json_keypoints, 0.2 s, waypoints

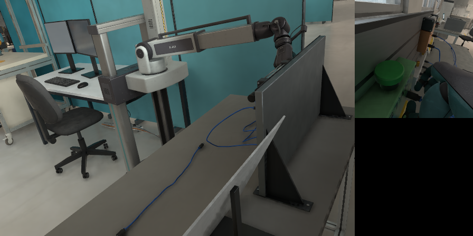R 902 36 200, 47 7 -88, 14 -99 0, 5, tips 18 29 105, 18 66 105, 7 33 74, -8 29 69, -17 30 59. Base. Camera 1387 -1028 592, -69 59 -42, 69 70 -15
{"arm": {"points": [846.0, 28.5, 305.8, 900.2, 48.9, 199.9, 903.6, 24.0, 199.8], "thumb": [17.7, 29.0, 104.7], "index": [17.9, 65.7, 104.9], "middle": [6.9, 32.6, 73.7], "ring": [-7.7, 29.3, 68.6], "little": [-17.1, 29.8, 59.5]}, "base": [0.0, 0.0, 0.000]}

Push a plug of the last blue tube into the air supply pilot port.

{"arm": {"points": [846.6, 28.7, 305.7, 900.4, 51.6, 199.8, 904.6, 21.5, 199.7], "thumb": [17.7, 26.8, 104.7], "index": [17.7, 69.1, 105.0], "middle": [6.4, 35.1, 82.2], "ring": [-7.7, 29.8, 71.2], "little": [-17.7, 31.0, 67.5]}, "base": [-0.4, 0.4, 0.000]}
